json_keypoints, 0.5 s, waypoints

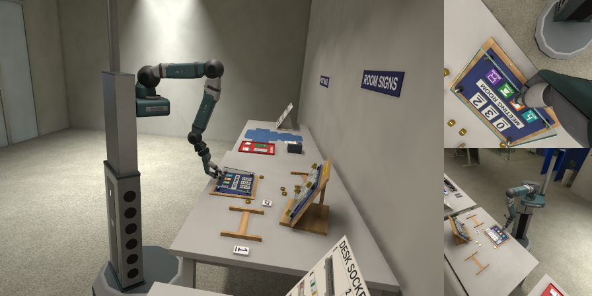R 337 -306 57, 71 -62 -32, -30 14 -94, 0, tips 16 55 122, 15 69 125, 6 45 63. Base. Camera -488 -1464 606, 55 79 -28, 83 -56 5
{"arm": {"points": [251.7, -231.1, 95.4, 340.4, -307.3, 66.8, 334.5, -304.4, 47.9], "thumb": [16.0, 55.4, 121.8], "index": [15.4, 68.7, 125.3], "middle": [5.9, 45.3, 63.2]}, "base": [0.0, 0.0, 0.000]}

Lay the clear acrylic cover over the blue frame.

{"arm": {"points": [250.5, -230.1, 82.6, 339.2, -306.5, 54.3, 333.1, -303.7, 35.0], "thumb": [15.6, 66.3, 116.7], "index": [17.0, 55.3, 121.8], "middle": [6.0, 44.8, 63.5]}}
